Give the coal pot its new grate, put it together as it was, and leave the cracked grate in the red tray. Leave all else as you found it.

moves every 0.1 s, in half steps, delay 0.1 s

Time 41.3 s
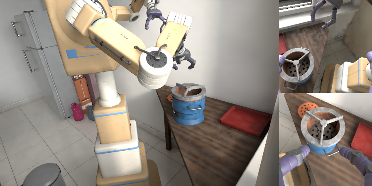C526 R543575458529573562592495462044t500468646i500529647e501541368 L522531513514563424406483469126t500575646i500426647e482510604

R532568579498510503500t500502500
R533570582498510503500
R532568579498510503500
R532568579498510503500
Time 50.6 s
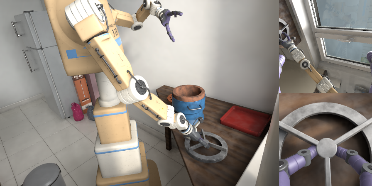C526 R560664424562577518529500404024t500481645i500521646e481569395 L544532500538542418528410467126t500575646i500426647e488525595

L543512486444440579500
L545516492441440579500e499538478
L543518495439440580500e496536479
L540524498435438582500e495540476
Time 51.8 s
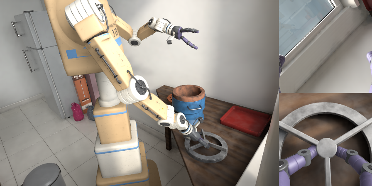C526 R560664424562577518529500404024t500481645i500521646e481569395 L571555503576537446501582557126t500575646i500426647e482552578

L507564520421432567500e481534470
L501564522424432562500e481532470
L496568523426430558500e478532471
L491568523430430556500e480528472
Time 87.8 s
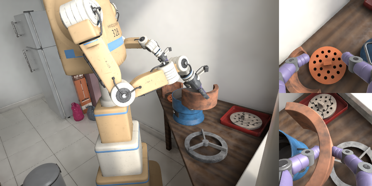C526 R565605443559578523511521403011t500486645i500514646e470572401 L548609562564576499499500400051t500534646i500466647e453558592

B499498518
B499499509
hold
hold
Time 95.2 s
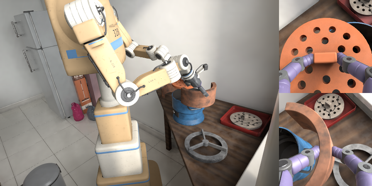C526 R566606447557578526515521403011t500486645i500514646e473572401 L557614511558581504506500400029t500523645i500477646e476566562

L502520422
L499522451
L495514476
L495502492
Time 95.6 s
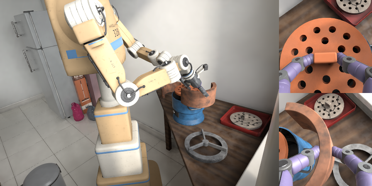C526 R566606447557578526515521403011t500486645i500514646e473572401 L558619497558581504506501400029t500523645i500477646e483565550

hold
hold
L498512503502500501500
L498532503
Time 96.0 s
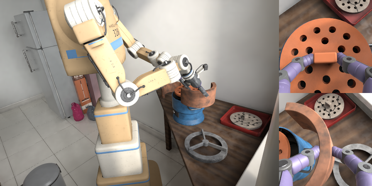C526 R566606447557578526515521403011t500486645i500514646e473572401 L557620496558581504506500400029t500523645i500477646e483565549

L496548502
L496554500
L496558500e487508467
L496558500
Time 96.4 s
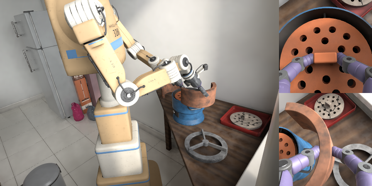C526 R566606447557578526515521403011t500486645i500514646e473572401 L558631496558582505506501400029t500523645i500477646e482565546

L495550501
L496538502
L496526500
L495516501
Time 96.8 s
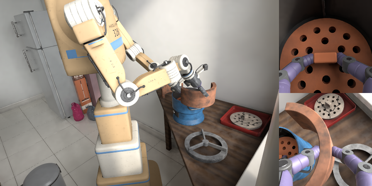C526 R566606447557578526515521403011t500486645i500514646e473572401 L558642497558582505506501400029t500523645i500477646e481566539

L496504500
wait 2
L499498502t500476490i500535483
Lt500492497i500513496
Lt500501500i500499500
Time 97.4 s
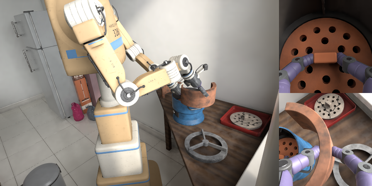C526 R566605447557578526515521403011t500486645i500514646e473572401 L558644496558582504506501400029t500523645i500477646e480566537

Lt500503500i500497500
Lt500504500i500496500
Lt500509500i500491500
hold
Li500495500
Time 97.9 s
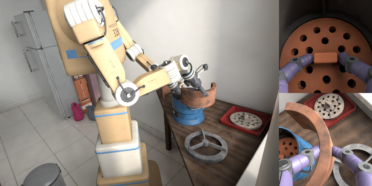C526 R566606447557578526515521403011t500486645i500514646e473572401 L558644496558582504506501400041t500529645i500471646e480566537

L497492501i500499500
L497464501
R496494502 L496432502t500500501
R494492515 L496406507e507498546
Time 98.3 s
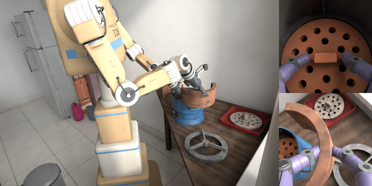C526 R566606447557578526515521403011t500486645i500514646e473572401 L558641496558582504506501400050t500534645i500467646e480567539

R490488529502502501500 L497396517500498500500e510494550
R486484547503504502500 L491416550498496499500
R481482559503506502500 L484450586498494499500
R478482573503506502500 L480480609497492498500
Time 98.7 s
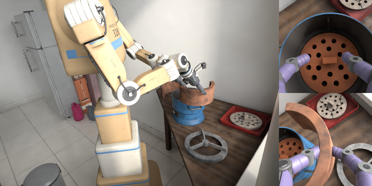C526 R565605452557578526514522403011t500486645i500514646e475572403 L557623501558582504507500400050t500534646i500467646e480567551

R475482581504508505500 L478496615497490498500
R477492575504508505500 L478508612494490499500e439506564
R481502563505506503500 L479514611494488499500
R486514543 L478518612495488497500
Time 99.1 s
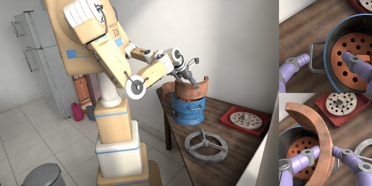C526 R560603468556579524508524403011t500486645i500514646e480570406 L553621523558581505513496401050t500534646i500467646e468568566

R490518524503502502500 L478518612495488497500
R491512507 L479516611495488497500e445492542
R496500500 L479516611495488497500
L478516608495488497500e452492525
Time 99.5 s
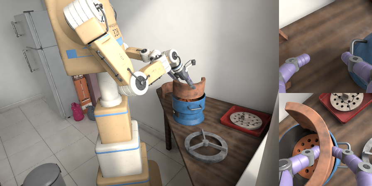C526 R559607474556580523505525403011t500486645i500514646e482569409 L549626547559581506522492403050t500534646i500467646e455568576

L478518608495488497500
L477518610495488497500
L479518611495490497500e472492516
L479522606497492498500
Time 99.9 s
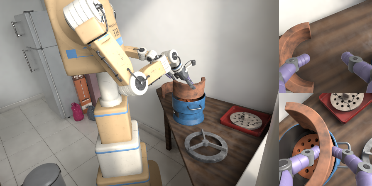C526 R559607474556580523505525403011t500486645i500514646e482569409 L544630570560580508529487405050t500534646i500467646e446565582

L478526601497492498500
L482526582498494499500
L487524557498494499500
L493514531
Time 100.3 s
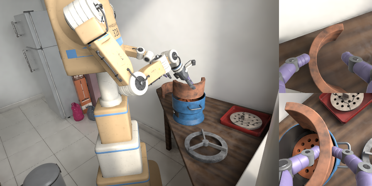C526 R559607474556580523505525403011t500486645i500514646e482569409 L540636592560579508534484408050t500534646i500467646e443563585

hold
hold
hold
hold
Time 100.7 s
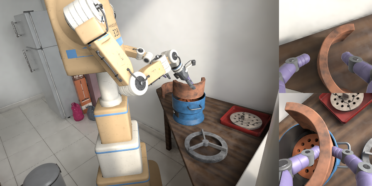C526 R559607474556580523505525403011t500486645i500514646e482569409 L540638595561579509535483408050t500534646i500467646e443563585

hold
L498498496
hold
L498498496
hold
R495494497
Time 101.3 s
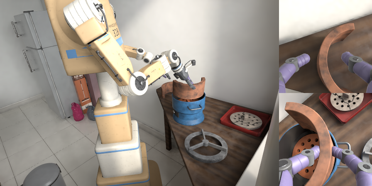C526 R559607474556580523505525403011t500486645i500514646e482569409 L540638595560579509535484408050t500534646i500467646e443563585

hold
R497500498 Lt500495500i500505500
R498512499503502499500
R496520500502504501500e505498499 Lt500494500i500505500
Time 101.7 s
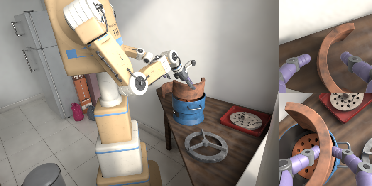C526 R559608474556580523505525403011t500486645i500514646e481569409 L540638595560579509535484408045t500531646i500469646e443563585

R494518499502504501500 Lt500495500i500505500
R497510494503504499500 Lt500496499i500505499
R501502487503506499500 Lt500487496i500519495
R501500487 Lt500495499i500506499
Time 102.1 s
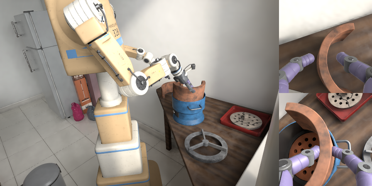C526 R559612474556580522502525403011t500486645i500514646e482569408 L540638595560579509536483408032t500525646i500476646e443563585

R500500493498502499500 Lt500503501i500496502
R497504498496500500500 Li500491503
R493508500495500501500
R496508502496496502500
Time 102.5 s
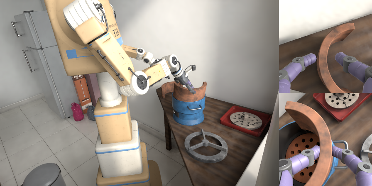C526 R559614473556580519500523403011t500487645i500514646e483568408 L540638595560579509536484408031t500524646i500477647e443563585

R508502502497488501500
R508502502497488498500
R499510502497494494500
R489518503496500491500 L498504499
